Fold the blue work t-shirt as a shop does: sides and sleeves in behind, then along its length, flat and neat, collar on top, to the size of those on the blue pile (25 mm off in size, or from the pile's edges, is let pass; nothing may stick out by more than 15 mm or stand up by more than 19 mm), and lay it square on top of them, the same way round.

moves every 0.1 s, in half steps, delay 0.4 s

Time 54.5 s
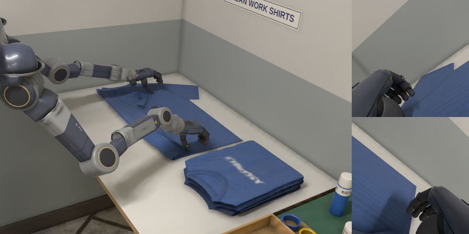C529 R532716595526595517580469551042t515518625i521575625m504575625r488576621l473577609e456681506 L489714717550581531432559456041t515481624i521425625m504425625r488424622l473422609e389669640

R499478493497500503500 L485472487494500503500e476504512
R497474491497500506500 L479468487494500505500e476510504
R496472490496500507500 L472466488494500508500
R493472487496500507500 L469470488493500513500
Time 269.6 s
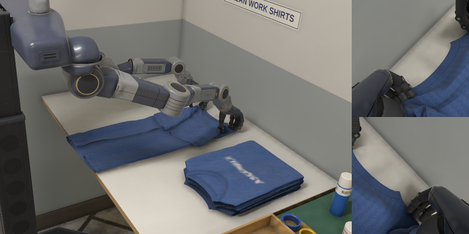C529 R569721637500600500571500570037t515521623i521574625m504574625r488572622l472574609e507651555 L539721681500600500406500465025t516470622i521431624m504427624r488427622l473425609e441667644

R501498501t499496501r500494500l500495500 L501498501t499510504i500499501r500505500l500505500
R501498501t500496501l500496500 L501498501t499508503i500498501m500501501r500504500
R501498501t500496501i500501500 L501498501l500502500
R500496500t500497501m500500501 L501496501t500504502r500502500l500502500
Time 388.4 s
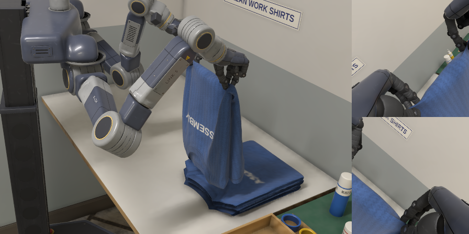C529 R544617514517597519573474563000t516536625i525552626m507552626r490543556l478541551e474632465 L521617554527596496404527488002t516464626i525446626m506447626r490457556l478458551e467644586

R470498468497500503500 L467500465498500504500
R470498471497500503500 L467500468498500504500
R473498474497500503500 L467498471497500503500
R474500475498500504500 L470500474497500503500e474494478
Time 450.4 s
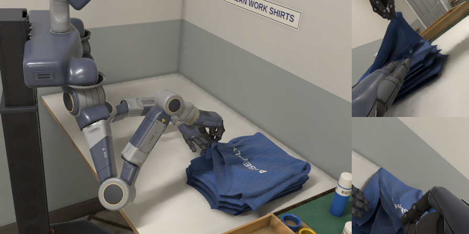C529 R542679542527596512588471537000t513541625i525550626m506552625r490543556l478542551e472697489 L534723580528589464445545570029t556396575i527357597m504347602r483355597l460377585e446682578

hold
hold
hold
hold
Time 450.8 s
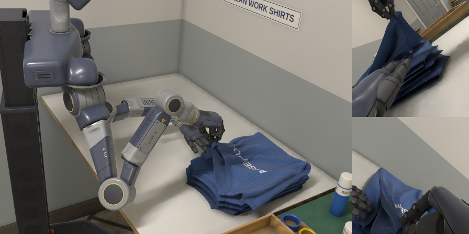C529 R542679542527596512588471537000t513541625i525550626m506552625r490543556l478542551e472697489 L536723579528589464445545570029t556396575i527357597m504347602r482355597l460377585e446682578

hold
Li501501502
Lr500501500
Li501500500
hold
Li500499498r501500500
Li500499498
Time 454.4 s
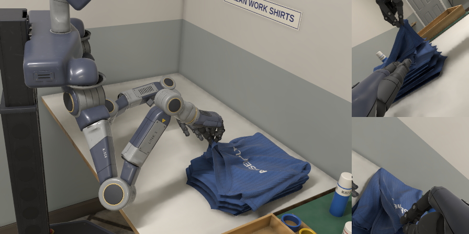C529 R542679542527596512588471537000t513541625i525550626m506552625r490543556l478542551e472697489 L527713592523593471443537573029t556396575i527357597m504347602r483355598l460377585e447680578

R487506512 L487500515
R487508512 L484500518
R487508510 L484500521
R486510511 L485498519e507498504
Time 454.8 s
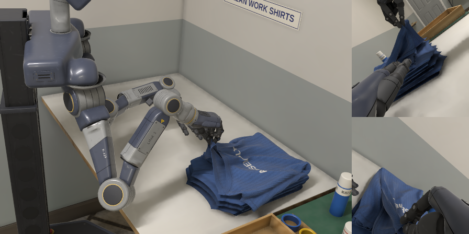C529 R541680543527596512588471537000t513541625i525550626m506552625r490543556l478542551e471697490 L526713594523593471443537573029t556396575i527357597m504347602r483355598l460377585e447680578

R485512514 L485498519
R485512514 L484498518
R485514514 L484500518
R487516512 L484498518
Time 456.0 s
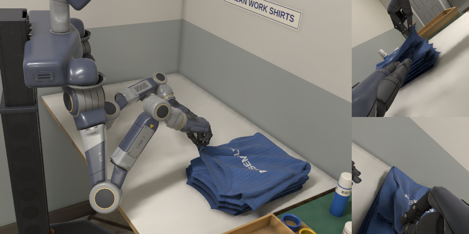C529 R533689550527596512588471537000t513541625i525550626m506552625r490543556l478542551e463706496 L518713604523593471443537573029t556396575i527357597m504347602r483355598l460377585e448683581

R491520508497502500500
R493518507
R494518505500502500500 L497498503
R493518504
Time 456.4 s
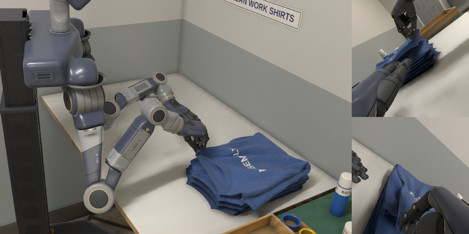C529 R531694552527596512588471536000t513541625i525550626m506552625r490543556l478542551e457710501 L518713604523593471443537573029t556396575i527357597m504347602r483355598l460377585e448683581

R493518504
R494516503
R496514504500502500500
R496514504
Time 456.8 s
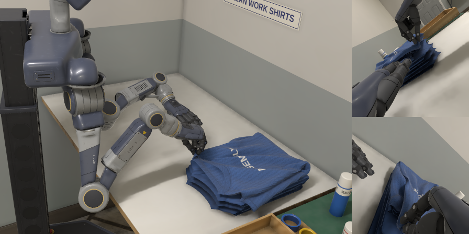C529 R530698553527596511589471535000t513541625i525550626m506552625r490543556l478542551e452713506 L518713604523593471443537573029t556396575i527357597m504347602r483355598l460377585e448683581

R496512504
R497506500
hold
hold
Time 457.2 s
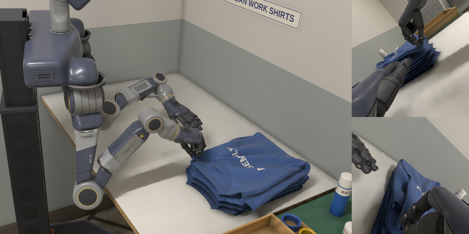C529 R530702554527596511589471535000t513541625i525550626m506552625r490543556l478542551e446715512 L518713604523593471443537573029t556396575i527357597m504347602r483355598l460377585e448683581

hold
hold
R499494501
R499488501
R497484500
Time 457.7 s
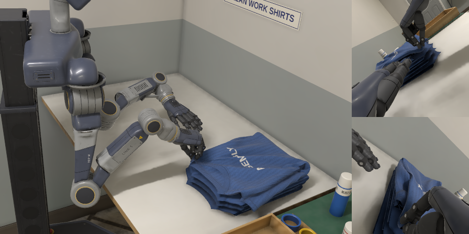C529 R530703554527596510589471535000t513541625i525550626m506553625r490543556l478542551e443716516 L518713604523593471443537573029t556396575i527357597m504347602r483355598l460377585e448683581

R497482500
R499480501500498500500
R500476500
R500476500
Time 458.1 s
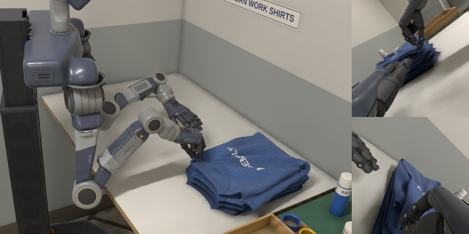C529 R530702554527596510589471535000t513541625i525550626m506552625r490543556l478542551e445716513 L518713604523593471443537573029t556396575i527357597m504347602r483355598l460377585e448683581

R499476501
R499474501500498500500e533480468
R500474500e533478468
R500474500e532480475
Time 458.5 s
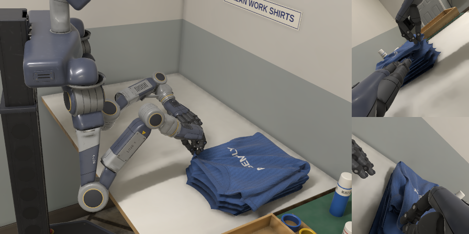C529 R530697553527596511589471535000t513541625i525550626m506552625r490543556l478542551e451713507 L518713604523593471443537573029t556396575i527357597m504347602r483355598l460377585e448683581

R500474500e532482481
R500474500500498500500e530482483
R500474500e529482484
R500476500e527482485
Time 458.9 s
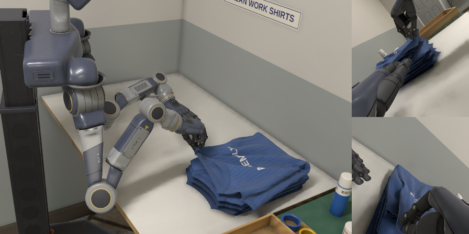C529 R530692553527596511589471536000t513541625i525550626m506552625r490543556l478542551e458709501 L518713604523593471443537573029t556396575i527357597m504347602r483355598l460377585e448683581

R499478501e526484487
R499478501e523486487
R499480501499498499500e520484489
R499482501
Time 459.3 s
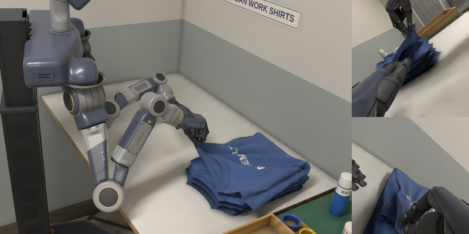C529 R531687553526596511588471537000t513541625i525550626m506552625r490543556l478542551e465705497 L518713604523593471443537573029t556396575i527357597m504347602r483355598l460377585e448683581

R499486499
R497492500
R499496501
hold
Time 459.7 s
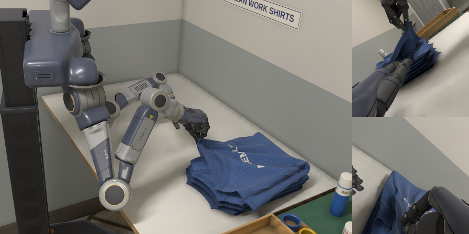C529 R531683553527596511588471538000t513541625i525550626m506552625r490543556l478542551e470701495 L518713604523593471443537573029t556396575i527357597m504347602r483355598l460377585e448683581

hold
L506500497
L516502493
L522502491
L523502489
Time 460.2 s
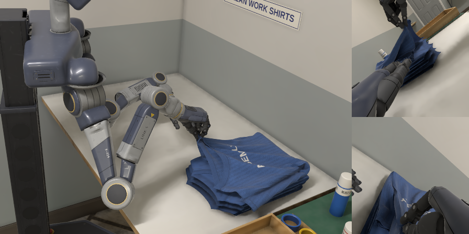C529 R531681553527596511588471538000t513541625i525550626m506552625r490543556l478542551e472700494 L518713604523593471443537573029t556396575i527357597m504347602r483355598l460377585e448683581

L524502488
L526504487e511490500
L529504484e513488499
L529504481
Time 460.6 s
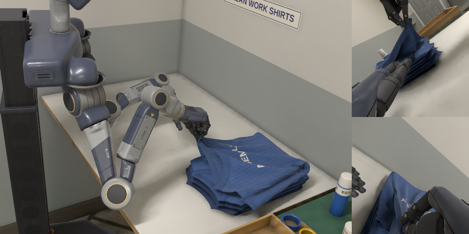C529 R531681553527596511588471538000t513541625i525550626m506552625r490543556l478542551e472700494 L521713602523593471443537573029t556396575i527357597m504347602r483355598l460377585e449683582

L529506481
L530504480
L529504478
L528506477
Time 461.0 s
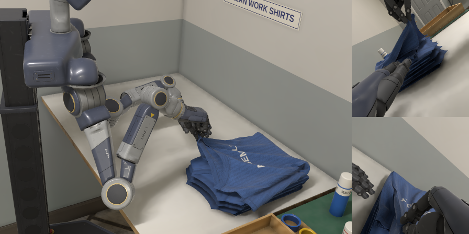C529 R531681553527596511588471538000t513541625i525550626m506552625r490543556l478542551e472700494 L527714599523593471443537573029t556396575i527357597m504347602r483355598l460377585e451681582

L526506475
L525506477
L523504478e508488500
L520504478
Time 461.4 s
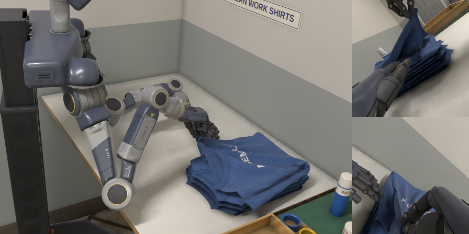C529 R531681553527596511588471538000t513541625i525550626m506552625r490543556l478542551e472700494 L534716595523593471443537573029t556396575i527357597m504347602r483355598l460377585e453680582

L516502476
L513500476
L511498479
L508500482
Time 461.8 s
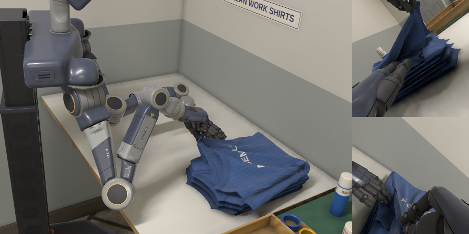C529 R531681553527596511588471538000t513541625i525550626m506552625r490543556l478542551e472700494 L540717589523593471443537573029t556396575i527357597m504347602r483355598l460377585e454679582

L506500486
L505500490
L504502493
L503504494
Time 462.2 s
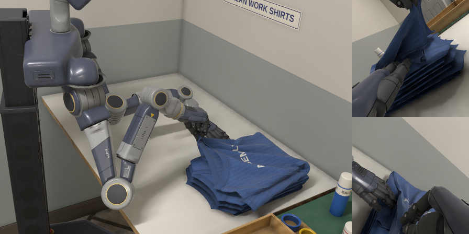C529 R531681553527596511588471538000t513541625i525550626m506552625r490543556l478542551e472700494 L544718584523593471443537573029t556396575i527357597m504347602r483355598l460377585e455678582

L500504497
L499504499
L499506499
L499508499
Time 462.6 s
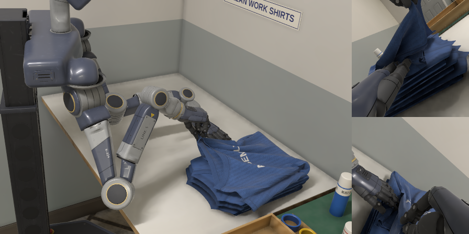C529 R531681553527596511588471538000t513541625i525550626m506552625r490543556l478542551e472700494 L546718581523593471443537573029t556396575i527357597m504347602r483355598l460377585e455677582

L499510501
L499510501
Lr500500499
Lm500501501
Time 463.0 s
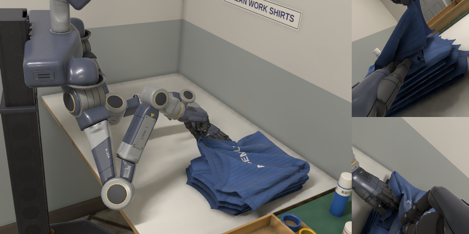C529 R531681553527596511588471538000t513541625i525550626m506552625r490543556l478542551e472700494 L546720581523593471443537573029t556396575i527357597m504347602r483355598l460377585e455678582

hold
hold
Lm500501502r500500501
L497500503
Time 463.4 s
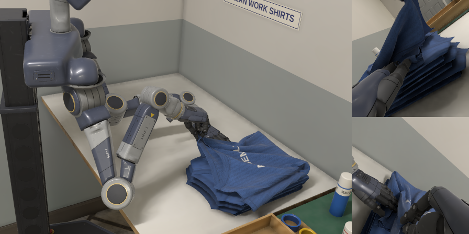C529 R531681553527596511588471538000t513541625i525550626m506552625r490543556l478542551e472700494 L546721580523593470443538573030t556396575i527356596m504346601r483355597l460377585e455679583

L494500505i500501501
L491500508m500502502e501496499
L490500510m500501501r500501500
L493500510m500502501
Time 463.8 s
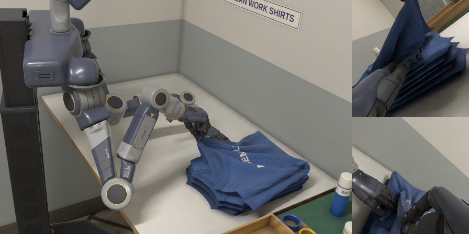C529 R531681553527596511588471538000t513541625i525550626m506552625r490543556l478542551e472700494 L546722580523593470443538573030t556396575i527356596m504346601r483354597l460377585e455679583

L493500510i500501501
L493500510
L491500511r500501501
L491500511
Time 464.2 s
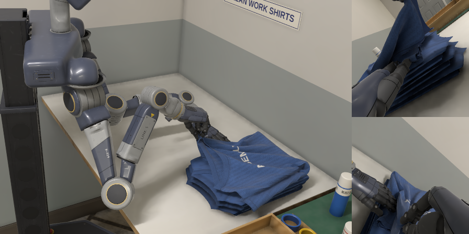C529 R531681553527596511588471538000t513541625i525550626m506552625r490543556l478542551e472700494 L545722582523593470443538573030t556396575i527356596m504346602r483355597l460377585e455678582

L491500508m500501502
L491500508r499501501
L493500510
L493500510r500501502
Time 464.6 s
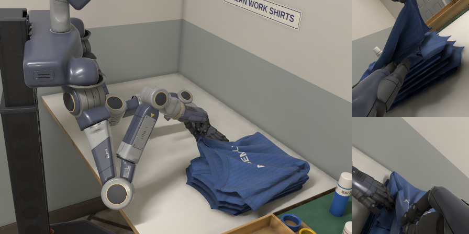C529 R531681553527596511588471538000t513541625i525550626m506552625r490543556l478542551e472700494 L544722584523593471443538573029t556396575i527357597m504347601r483355597l460377585e454679583

L493500510
L493500507
Lm500502503
hold
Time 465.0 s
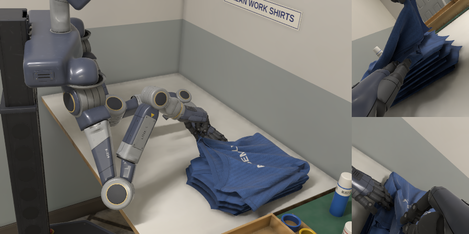C529 R531681553527596511588471538000t513541625i525550626m506552625r490543556l478542551e472700494 L543722585523593471443538573030t556396575i527357597m504346601r482355597l460377585e454680583

Li500501502m500503503
Lm500501501
R496498501
R494498500 Li500501501m500503502
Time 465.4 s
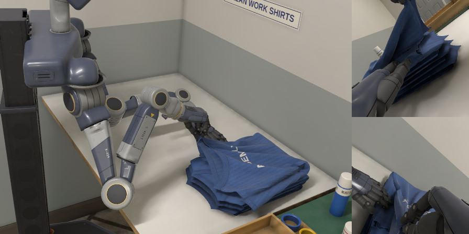C529 R531681553527596511588471538000t513541625i525550626m506552625r490543556l478542551e472700494 L542722586523593470443538573030t556396575i527357597m504346601r482355598l460377585e454680583

R493496498
R492496497 Lm500503503
R492496497
R490496498
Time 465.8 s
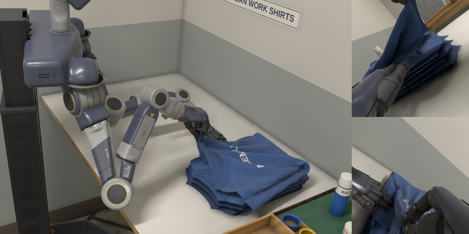C529 R531681553527596511588471538000t513541625i525550626m506552625r490543556l478542551e472700494 L542722586523593470443538573030t556396575i527357597m504346601r482355598l460377585e454680583

R490496498
R490496498
R493496498 Li500501500
R493498498 Lr500500501
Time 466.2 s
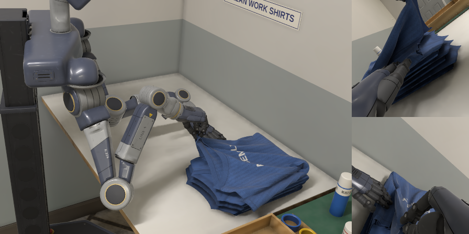C529 R530681552527596511588471538000t513541625i525550626m506552625r490543556l478542551e471700494 L542722586523593470443538573029t556396575i527357597m504347602r482355598l460377585e454680583

R494498500 Li501500500m500503503
Li501500500
Li500500501r500501500
hold
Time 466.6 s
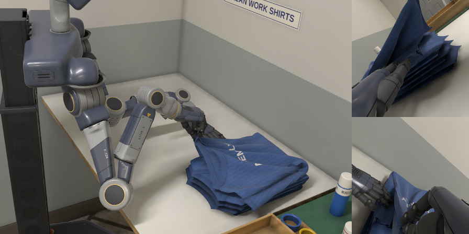C529 R529680551527596511588471538000t513541625i525550626m506552625r490543556l478542551e471700493 L542722586524593470443538573029t556396575i527357597m504347602r482355598l460377585e454680583

hold
hold
L499496501500500503500
L497494500500500506500
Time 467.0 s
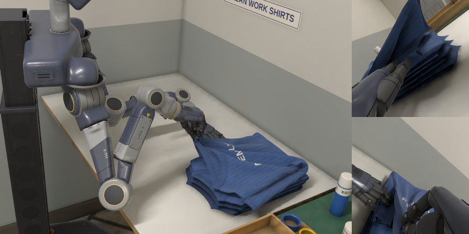C529 R528680551527596511588471538000t513541625i525550626m506552625r490543556l478542551e470700493 L542722586524593470443538573029t556396575i527356597m504347602r482355598l460377585e454680583

L497492500
L497494500501500504500m500502503
L499496499m500501502
L497498497500500503500i500500499
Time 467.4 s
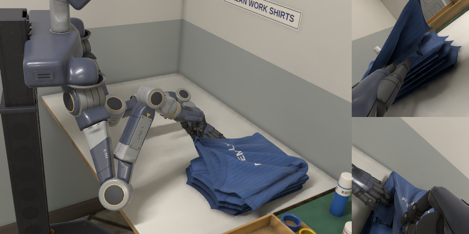C529 R528680551527596511588471538000t513541625i525550626m506552625r490543556l478542551e470700493 L542721586522593470442537573029t556396575i527357597m504347602r482355597l460377585e454680583

L499498496
R497498500 L499498493m500500501
L500500492
L502500490m501500500
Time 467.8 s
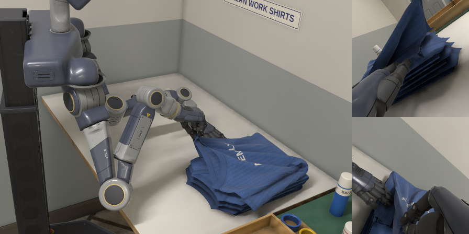C529 R528680551527596511588471538000t513541625i525550626m506552625r490543556l478542551e470700493 L542720586520593470441536573029t556396575i527357597m504348603r482356597l460377585e455679583

L503498489m501500500
L505498487m501500499e504490496
L506498486
L505498485
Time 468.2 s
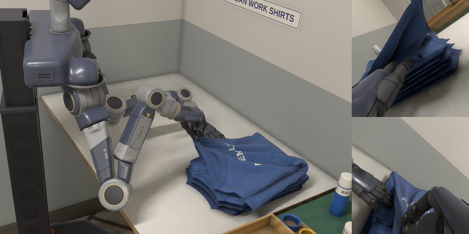C529 R528680551527596511588471538000t513541625i525550626m506552625r490543556l478542551e470700493 L542721584519593470441535573029t556396575i527357596m504347603r482356597l460377585e454679583

L500492492501500501500m500499499
L499484499501500504500
L496480504
L493482510500500503500r500499500
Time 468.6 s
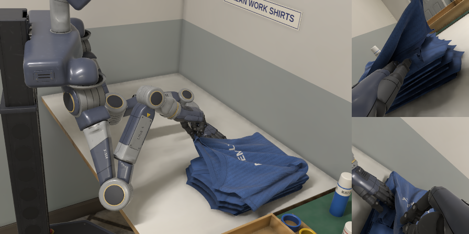C529 R528680551527596511588471538000t513541625i525550626m506552625r490543556l478542551e471700493 L544720581519593470441535573029t556396575i527357596m505347602r482356597l460377585e455677582

L488484517501500501500
L484486524501500501500
L482490528501500501500
L482492531
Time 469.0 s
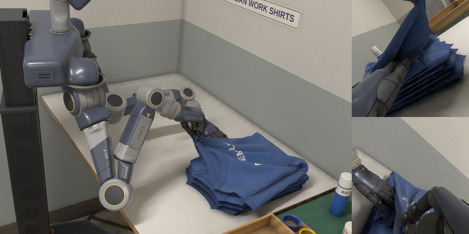C529 R528680551527596511588471538000t513541625i525550626m506552625r490543556l478542551e471700493 L543718581517594471440534573030t556396575i527357596m505346602r482356597l460377585e455676581

L482492531501502499500e506498503
L482494531
L482496533
L483496535
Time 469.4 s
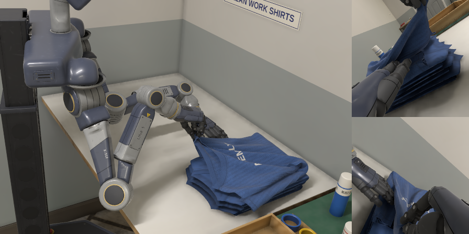C529 R528680551527596511588471538000t513541625i525550626m506552625r490543556l478542551e471700493 L540715586516595472440532573030t556396575i527357596m505346602r482355597l460377585e455676581

L482496533500500500500
L483498532501500499500
L485500531500500497500
L485502528500500497500
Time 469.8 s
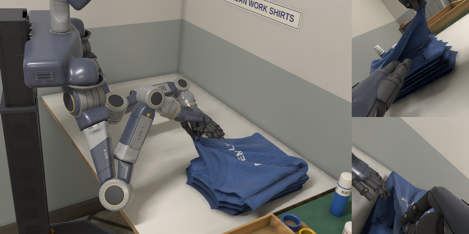C529 R528680551527596511588471538000t513541625i525550626m506552625r490543556l478542551e471700493 L537714593517595472441532574030t556396575i527357596m505346602r482355597l460377585e456677582

L485508528500500497500e504504507
L486512526499500496500
L489512524
L489512521500500497500
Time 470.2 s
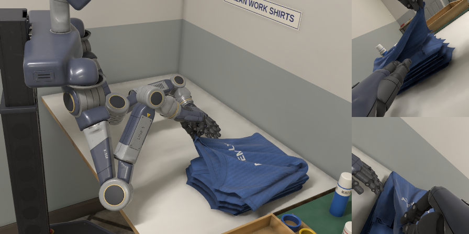C529 R528680551527596511588471538000t513541625i525550626m506552625r490543556l478542551e471700493 L534714599518594472441533574030t556396575i527357596m505346602r482355597l460377585e456679584

L490512518500500497500
L491510517500500497500
L495506510499500499500
hold
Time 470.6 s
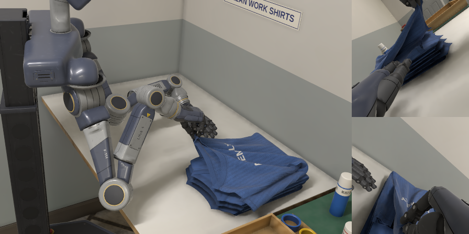C529 R528680551527596511588471538000t513541625i525550626m506552625r490543556l478542551e470700493 L531717605520594472442535574030t556396575i527357596m505346602r482355597l460377585e457680586

hold
hold
L507498502
L518498502
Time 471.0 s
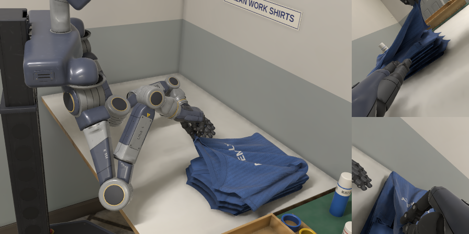C529 R528680551527596511588471538000t513541625i525550626m506552625r490543556l478542551e470700493 L530719607522593472442536574030t556396575i527357596m505346602r482355597l460377585e457682587

L527498502499500499500
L530498499
L531498498e521486511
L533498497
